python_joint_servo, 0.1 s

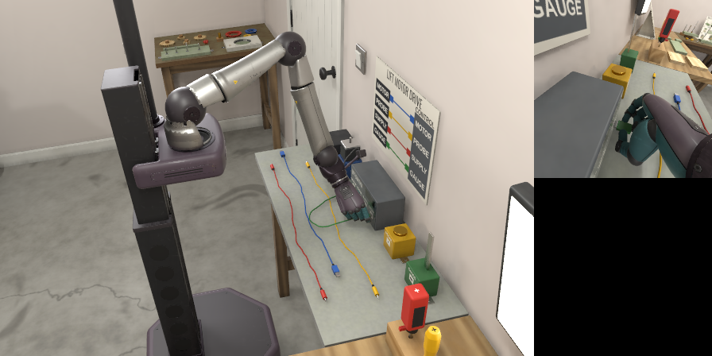R joints -15 74 -20 97 81 -23 30, 565 -134 35, 44 -2 -90, -4 -100 0, 5, tips 15 33 106, 18 60 109, 6 45 63, -11 43 55, -22 42 51. Torso joints 828. Base. Camera 83 -1287 1044, 12 82 -56, 98 -19 -7
arm.servo_j([-0.260, 1.290, -0.353, 1.692, 1.405, -0.399, 0.525])
arm.gripper.move(0.005)
arm.move_thumb(0.015, 0.033, 0.106)
arm.move_index(0.018, 0.060, 0.109)
arm.move_middle(0.006, 0.045, 0.063)
arm.move_ring(-0.011, 0.043, 0.055)
arm.move_little(-0.022, 0.042, 0.051)
torso.move(0.828)
base.move(0.000, 0.000, 0.000)

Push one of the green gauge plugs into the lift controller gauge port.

arm.servo_j([-0.259, 1.290, -0.353, 1.687, 1.415, -0.398, 0.515])
arm.gripper.move(0.000)
arm.move_thumb(0.020, 0.054, 0.094)
arm.move_index(0.023, 0.038, 0.093)
